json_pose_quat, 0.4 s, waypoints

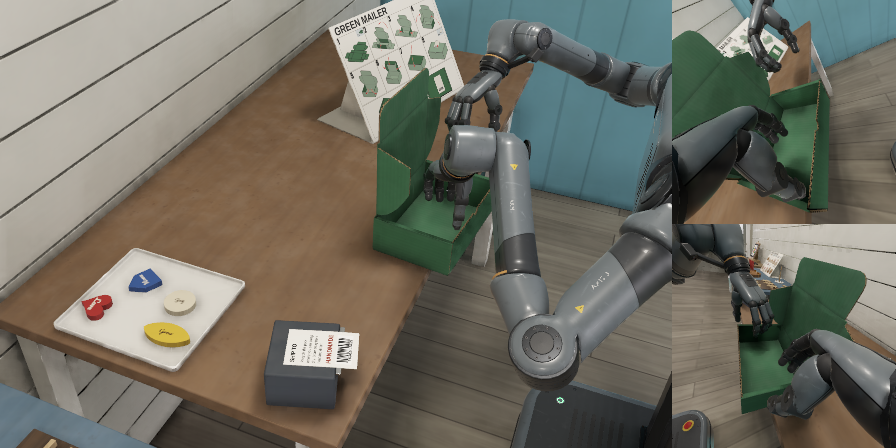R 450 -140 941, -27 33 -91, 68 73 6, 47, tips 16 15 124, 26 79 125, 6 79 124, -15 79 121. L 445 81 898, -1 0 -100, -50 87 0, 73, tips 17 -2 124, 28 -91 125, 6 -91 125, -17 -92 121. Base. Camera 220 1181 1682, 31 -74 -60, -92 -39 1
{"right": {"position": [0.450, -0.140, 0.941], "rotation": [0.188, -0.350, -0.911, -0.107], "gripper": 0.047, "thumb": [0.016, 0.015, 0.124], "index": [0.026, 0.079, 0.125], "middle": [0.006, 0.079, 0.124], "ring": [-0.015, 0.079, 0.121]}, "left": {"position": [0.445, 0.081, 0.898], "rotation": [0.004, 0.259, -0.966, -0.002], "gripper": 0.073, "thumb": [0.017, -0.002, 0.124], "index": [0.028, -0.091, 0.125], "middle": [0.006, -0.091, 0.125], "ring": [-0.017, -0.092, 0.121]}, "base": [0.000, 0.000, 0.000]}

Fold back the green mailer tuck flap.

{"right": {"position": [0.441, -0.153, 0.983], "rotation": [0.303, -0.399, -0.848, -0.172], "middle": [0.006, 0.078, 0.125], "ring": [-0.016, 0.079, 0.121]}, "left": {"position": [0.466, 0.011, 0.881], "rotation": [0.002, 0.403, -0.915, 0.001], "gripper": 0.072, "index": [0.027, -0.091, 0.125]}}
